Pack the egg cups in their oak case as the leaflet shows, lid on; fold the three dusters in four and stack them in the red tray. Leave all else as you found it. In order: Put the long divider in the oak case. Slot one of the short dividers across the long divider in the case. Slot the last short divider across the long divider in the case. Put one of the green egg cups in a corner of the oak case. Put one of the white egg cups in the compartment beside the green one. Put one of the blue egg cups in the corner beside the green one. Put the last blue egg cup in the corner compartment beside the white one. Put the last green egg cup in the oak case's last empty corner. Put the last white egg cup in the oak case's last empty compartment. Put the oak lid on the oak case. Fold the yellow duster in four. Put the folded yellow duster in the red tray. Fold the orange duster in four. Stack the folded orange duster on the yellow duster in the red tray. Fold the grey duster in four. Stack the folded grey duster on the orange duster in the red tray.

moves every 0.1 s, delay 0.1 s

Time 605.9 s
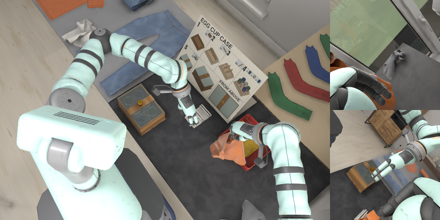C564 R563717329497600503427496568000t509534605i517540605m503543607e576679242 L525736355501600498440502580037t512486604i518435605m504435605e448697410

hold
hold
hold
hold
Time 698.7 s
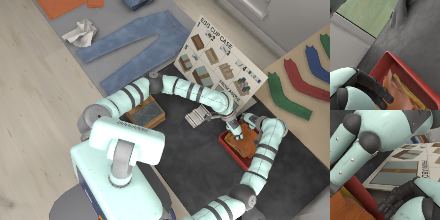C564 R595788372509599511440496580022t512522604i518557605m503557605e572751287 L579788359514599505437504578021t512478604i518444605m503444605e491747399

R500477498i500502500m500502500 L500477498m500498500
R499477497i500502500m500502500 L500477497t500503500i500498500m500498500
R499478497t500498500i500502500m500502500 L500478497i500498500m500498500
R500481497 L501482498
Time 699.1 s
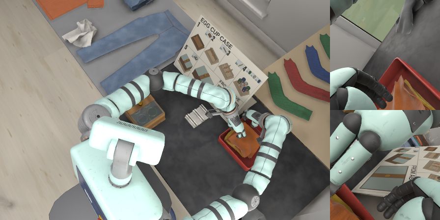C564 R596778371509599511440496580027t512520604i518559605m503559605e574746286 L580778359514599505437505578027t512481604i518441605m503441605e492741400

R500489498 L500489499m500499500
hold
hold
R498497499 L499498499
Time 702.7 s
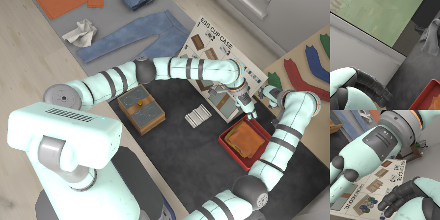C564 R595721362515598513455495589031t513518604i518561605m503561605e563696277 L576734359519598510438504578030t512482604i518439605m503439605e483703385

R499516477499517504500m500501500 L482507501505501494500
R499516478499517504500 L482507501504501494500
R500516478499516504500t500499500i500501500 L483507501504501495500t501501500m500499500
R501517477499516504500 L483507502504501495500
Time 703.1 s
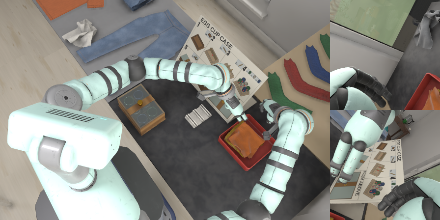C564 R595728353512599508477495597032t513517604i518561605m503562605e565704267 L569737360528595516439504579031t512482604i518438605m503439605e476708389

R502517477499517504500 L483507501504501495500i500499500
R501516478499517504500 L483507501505501495500t500501500
R501516478499516504500t500499500i500501500m500501500 L484507502505500494500
R501516478499516504500 L483507501504500494500
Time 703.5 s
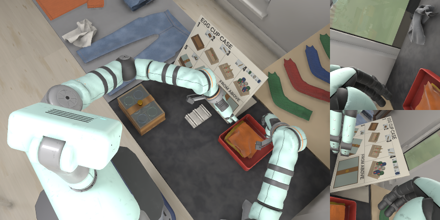C564 R596738342507600503506496600033t513517604i518562605m503562605e566713253 L562741361537590524440503580033t513483604i518438605m503438605e466714393

R501516478499517503500 L483507501504501495500t500501500m500499500
R501515479499517503500 L483508502505501495500
R500513481499517504500t500499500 L483508502505501494500i500499500
R500512482499517503500 L484508501505501494500
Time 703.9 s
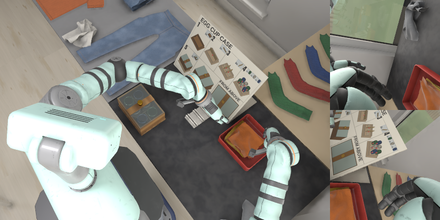C564 R597744334503600501528498596034t513516604i518563605m503563605e565717245 L556745362543585529441503581034t513484604i518437605m503437605e459718395

R499512482499517502500t500499500i500501500m500501500 L484508502504501495500t500501500
R498511482499517501500 L483508502504501495500
R497510482500517500500t500499500 L483507502505500494500m500499500
R497509483500517500500 L483507501505500494500
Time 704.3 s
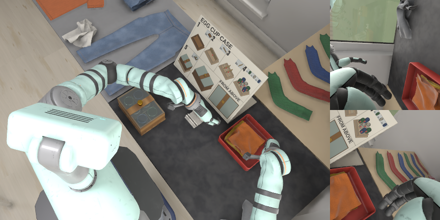C564 R597750326501600500553500585036t513515604i518564605m503564605e562721238 L549748363551579534442502582035t513485604i518437605m503437605e450723395

R497509483500517500500t500499500i500501500m500501500e491512492 L483508501505501494500t500501500i500499500
R497508484500517500500 L484508501505501494500
R497508485500517500500t500499500 L484508502504501495500
R497508486499517500500 L484508502504501495500
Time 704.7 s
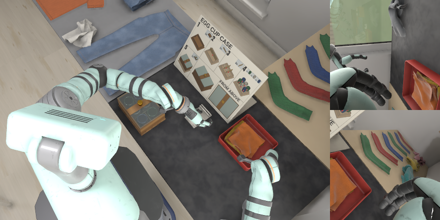C564 R596755318500600500575500566037t512514604i518564605m503565605e558727233 L541753364559571539443501582037t513485604i518436605m503436605e437729394

R496508485499517500500t500499500i500501500m500501500 L484507501505501494500
R496507485500517500500 L487505501504500495500
R497507485500517500500t500499500 L491504501502500497500
R497508485499517500500
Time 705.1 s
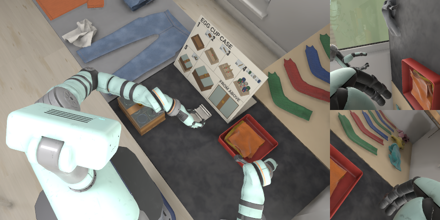C564 R595758312500600500589500546039t512514604i518565605m503565605e555730231 L537755364563565543444500583037t513485604i518436605m503436605e430732392

R498508485499517499500t500499500i500501500m500501500
R498508486500517499500
R497508487500517500500t500499500
R496508487499518500500
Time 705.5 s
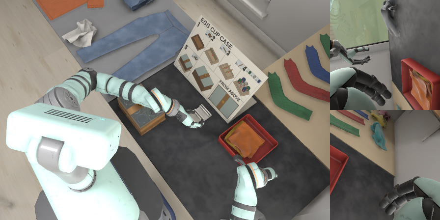C564 R594763305500600500598500519041t512513604i518566605m503566605e549736231 L536756364564564543444500583037t513485604i518436605m503436605e429732392

R497507488499518500500
R497508488500517500500
R497509488500517499500t500499500i500501500m500501500
R497509489499517499500e489509509
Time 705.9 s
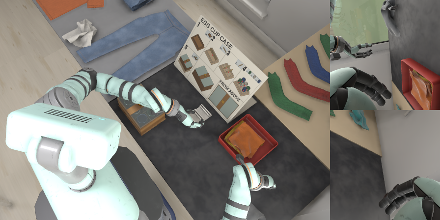C564 R593767301500600500600500495041t512513604i518566605m503566605e544740233 L536756364564564543444500583037t513485604i518436605m503436605e429732392

R497509490499517499500e489508510
R497509490499517499500e487508511
R497510490499517499500e487508513
R497509491499517499500e487508514
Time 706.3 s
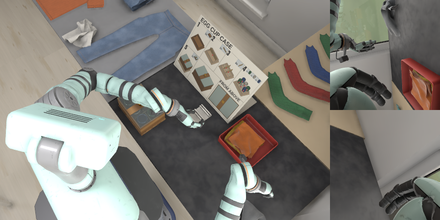C564 R592771296501600499595499469043t512512604i518567605m503567605e539744237 L536756364564564543444500583037t513485604i518436605m503436605e429732392

R498509491500518499500e488507514
R498509491500518499500
R498509491499517499500i500501500
R497509491499517499500
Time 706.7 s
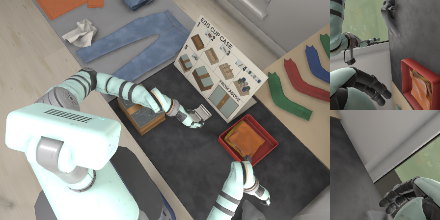C564 R592777292501600498581498442043t512512604i518567605m503567605e532748245 L536756364564564543444500583037t513485604i518436605m503436605e429732392

R497509491499516499500
R498507492499513499500
R498504495500509499500
R499500497500505500500
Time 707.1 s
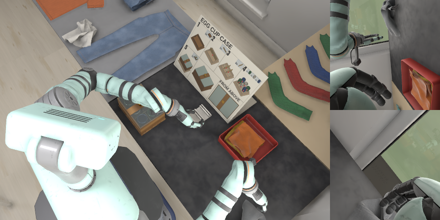C564 R591780289502600497569497428043t512512604i518568605m503567605e528749249 L536756364564564543444500583037t513485604i518436605m503436605e429732392

hold
hold
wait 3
R501499499 L499499499
hold
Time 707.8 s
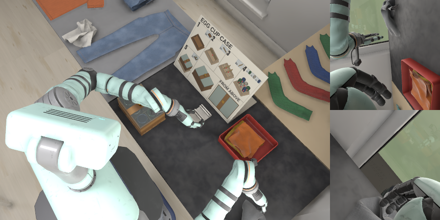C564 R591780289501600497567497426043t512512604i518568605m503567605e527749250 L536756364564564543444500583037t513485604i518436605m503436605e429732392

L500499499
hold
hold
R501503498
R502508496
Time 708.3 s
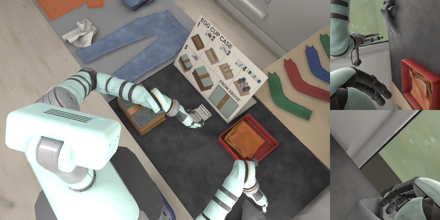C564 R592781288501600497567497426043t512512604i518568605m503567605e528749250 L536756364564564543444500583037t513485604i518436605m503436605e429732392

R503512493500500499500e507499488
R504516492
R505519492501499499500
R505519492
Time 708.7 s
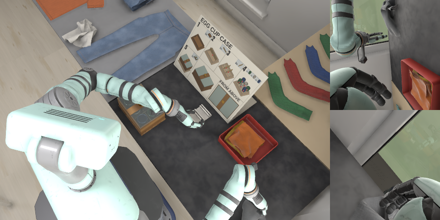C564 R593788286502600497567496426043t512512604i518568605m503567605e530749246 L536756364564564543444500583037t513485604i518436605m503436605e429732392

R503517494
R501514497
R500511498
R500508499
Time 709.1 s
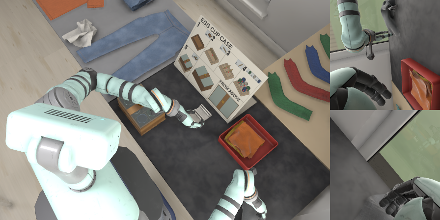C564 R595795284503600497568496426043t512512604i518568605m503567605e532748243 L536756364564564543444500583037t513485604i518436605m503436605e429732392

R499504500
hold
hold
hold
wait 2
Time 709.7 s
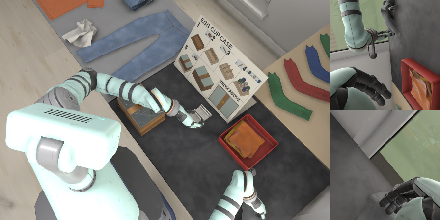C564 R595797284503600497568496426043t512512604i518568605m503567605e532748243 L536756364564564543444500583037t513485604i518436605m503436605e429732392

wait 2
R499501500
R499504500
R500505500
R500505499
R499505499501501500500
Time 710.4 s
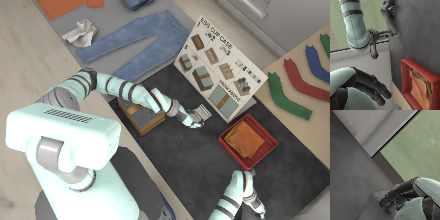C564 R595800284503600497568496426043t512512604i518568605m503567605e533748243 L536756364564564543444500583037t513485604i518436605m503436605e429732392

R499505499
hold
hold
hold
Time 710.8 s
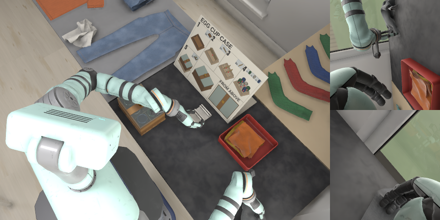C564 R595802284503600498567497426043t512512604i518568605m503567605e533748243 L536756364564564543444500583037t513485604i518436605m503436605e429732392

R500499500
R500501500
R499502499
R499501499
R499501499
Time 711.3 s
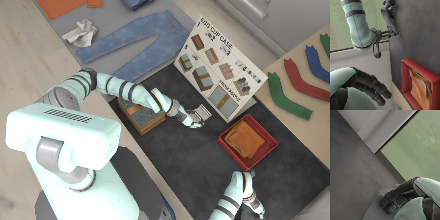C564 R595803284503600498567497426043t512512604i518568605m503567605e533748244 L536756364564564543444500583037t513485604i518436605m503436605e429732392

hold
R500501499t501503500i500498500m500499500
R500502500t501507500i499495500m500497500
R499503499t501512499i499493499m500496499
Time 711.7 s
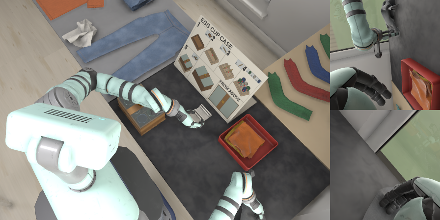C564 R595803284503600498567497426043t512512604i518567605m503567605e533748244 L536756364564564543444500583037t513485604i518436605m503436605e429732392

Rt501512499i500493499m500496499
R500502498t501514498i500493499m500495499
Rt501508499i500496500
Rm500496500
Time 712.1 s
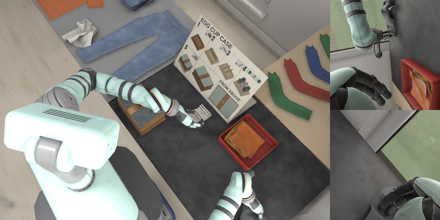C564 R595803285503600498567497426026t513522603i518559604m503562604e533748244 L536756365564564543444501583037t513485604i518436605m503436605e429732392

Rt500500501
Rt500499500
Rt500496501i500501500m500500501
R500502499t500494502i500501501m500500501
Rt500493502
Rt500498501
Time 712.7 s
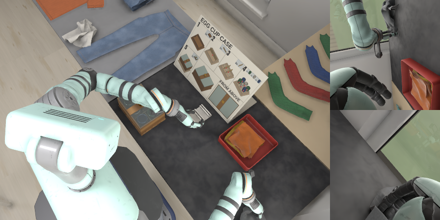C564 R595804284503600498567497426020t513525603i517558605m503559605e533748244 L536756364564564543444501583037t513485604i518436605m503436605e429732392

Rt501505499i500495499m500497499
R499502500t501511497i500491497m500495498
Ri500492498
Rt501510497i500493498m500496499
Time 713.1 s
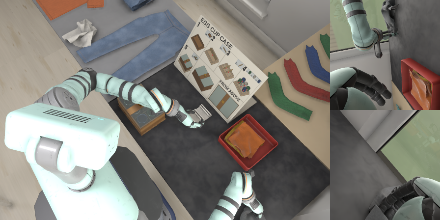C564 R595804284503600498567497426010t513531602i517552604m503555604e533748244 L536756364564564543444501583037t513485604i518436605m503436605e429732392

Rt501507498m500497500
R499501499t500505499
Rt500502500i500498500
Rt500499501i500499501
R499502499500500501500t499497502i500500501m500499501
Rt499496502i500501501m500500501
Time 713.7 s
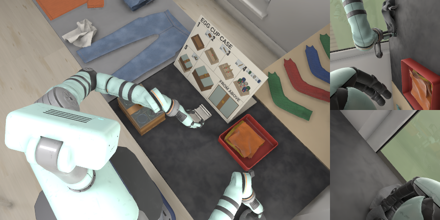C564 R595804284503600498567496426004t514535602i518550604m503552604e533748244 L536756364564564543444501583037t513485604i518436605m503436605e429732392

hold
Rt499496501
Rt499494502i500502501
R499502499t499495502i500503501m500501501
Rt499500500i500499500m500499500
Rt500505498i500496499m500498499
Rt500506498m500497499
Rt501510497i500493498m501496499
Rt501510496i500493497
Rt501511496i499492497m500496499
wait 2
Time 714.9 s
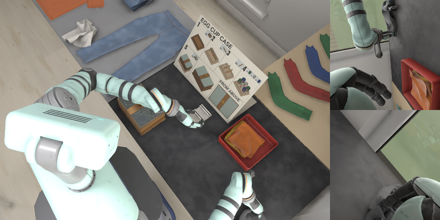C564 R595804284503600498567497426001t513536602i517549604m503550604e533748244 L536756364564564543444501583037t513485604i518436605m503436605e429732392

R499503499
Ri500491497
R499502499
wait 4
R499499500
R498495500
R497490501t501511496m501496499
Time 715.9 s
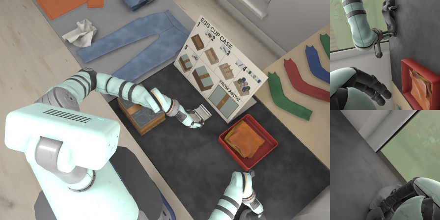C564 R595803284502600498567497426000t514536602i517549604m503550604e533748244 L536756364564564543444501583037t513485604i518436605m503436605e429732392

R497486502500499500500
R496485502
R495486502500498500500i500490497m500496498
R494485503500496500500t501512495
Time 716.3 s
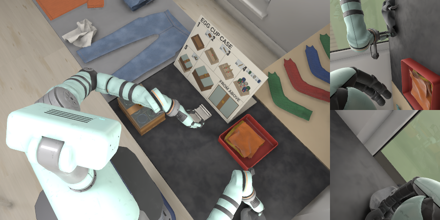C564 R594799285502600498568497426000t514536603i517549604m504549605e531749244 L536756364564564543444500583037t513485604i518436605m503436605e429732392

R494484504500495500500
R493484504499495500500i499490496
R492483504499494500500
R492484504500494500500e498501496
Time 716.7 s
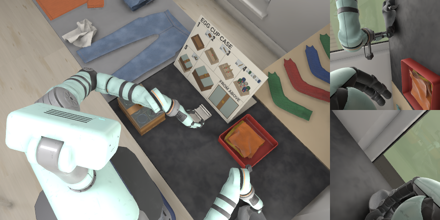C564 R591792287502600498573497431000t514536603i518549605m504548604e529750243 L536756364564564543444500583037t513485604i518436605m503436605e429732392

R492485504500494500500e499500496
R492485504500494500500e498501498
R492486504500494500500
R492486504500495500500
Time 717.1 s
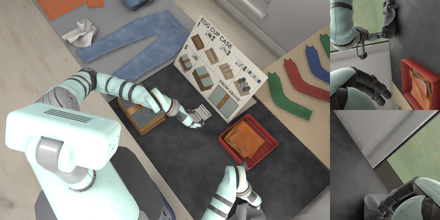C564 R588786289503600498579497439000t514536603i518549605m504548604e527750242 L536756364564564543444500583037t513485604i518436605m503436605e429732392

R493486504500495500500
R495488503500495500500
R496492502
R497495500500499500500
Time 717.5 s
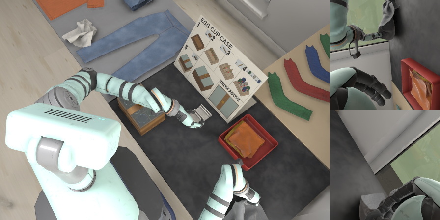C564 R585780291503600498584497445000t514536603i518549605m504548604e526751241 L536756364564564543444501583037t513485604i518436605m503436605e429732392

hold
R500499499
hold
hold
hold
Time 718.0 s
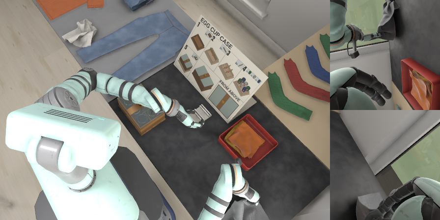C564 R585780291503600498584497446000t514536603i518549605m504548604e526751242 L536756364564564543444500583037t513485604i518436605m503436605e429732392

R498495501500496500500
R496490503500491500500
R494487505500487500500
R493484506500484501500e509496487
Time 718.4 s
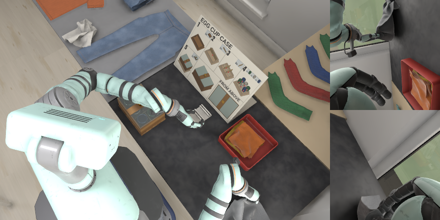C564 R583776293503600498590496457000t514536603i518549605m504548604e527751239 L536756364564564543444500583037t513485604i518436605m503436605e429732392

R493483506500483500500e511494486
R493483507500483500500e510494488
R493483507500483501500e511494489
R493482507500483501500
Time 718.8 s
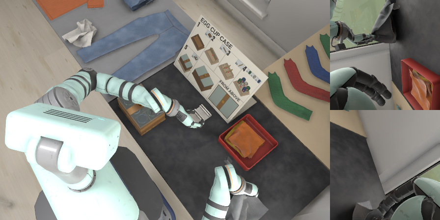C564 R580769296503600499598497481000t515536603i518549605m504548604e531748234 L536756364564564543444500583037t513485604i518436605m503436605e429732392

R493482507501482500500
R493482507501482500500m500496499
R493482507500483500500
R493482507500483500500
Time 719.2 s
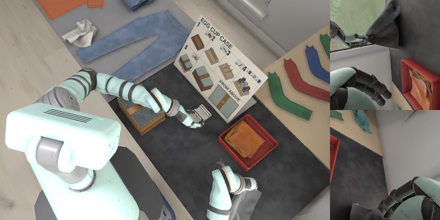C564 R578763299504600500600496505000t515536603i518549605m503548604e535746230 L536756364564564543444500583037t513485604i518436605m503436605e429732392

R493483507500483501500e515490491
R493483507500483501500i499489496
R494482507501483500500
R494482507501483500500
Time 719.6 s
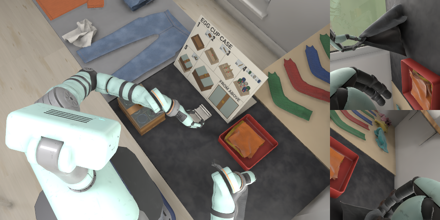C564 R575755303503600501594497534000t515536603i517549605m503547604e542741226 L536756364564564543444500583037t513485604i518436605m503436605e429732392

R494483507500483500500t500513495
R495483507500483500500
R495483508500483501500
R495482508500483501500m500496498
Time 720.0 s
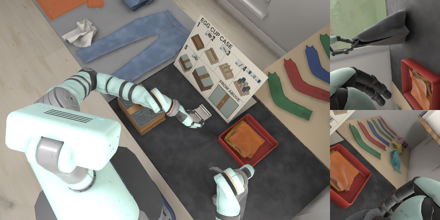C564 R573749306503600501584497555000t515536603i517549605m503547604e546738225 L536756364564564543444500583037t513485604i518436605m503436605e429732392

R495483508501483500500t500513494
R496483508501483500500
R496483508500482500500
R496483508500482500500
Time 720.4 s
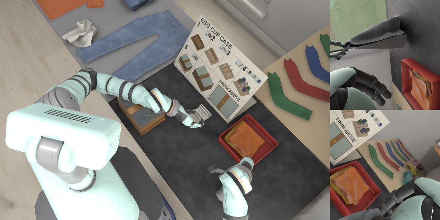C564 R571741310503600502566497575000t515536603i517549605m503547604e551733225 L536756364564564543444500583037t513485604i518436605m503436605e429732392

R496483508500483501500
R496483508500483501500
R495483508501483500500
R495484508501483500500
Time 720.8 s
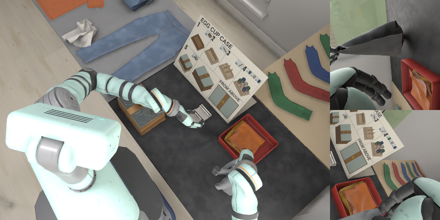C564 R569735314501600502544497590000t516536603i517549605m503547604e556727227 L536756364564564543444500583037t513485604i518436605m503436605e429732392

R496485507500483500500
R497485507500483500500
R497486507500483500500
R498487507500483500500
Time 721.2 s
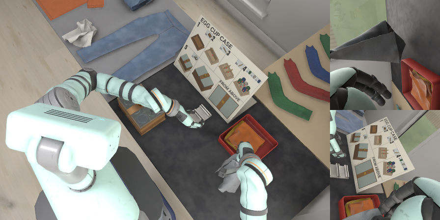C564 R568729317501600503519497598000t516536603i517549605m503547604e560723230 L536756364564564543444500583037t513485604i518436605m503436605e429732392

R498487507500483500500e505494512
R498487506500483500500e505495513
R498488506500483500500
R499488507501483501500
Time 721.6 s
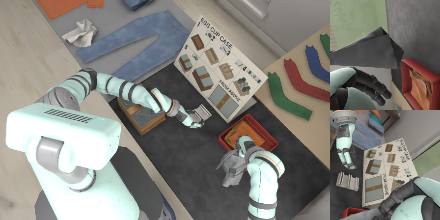C564 R567724320500600503493497600000t516536603i517549605m503547604e563719234 L536756364564564543444500583037t513485604i518436605m503436605e429732392

R499489507501483500500
R499490506500483500500
R500490505500483500500
R500490505500483500500
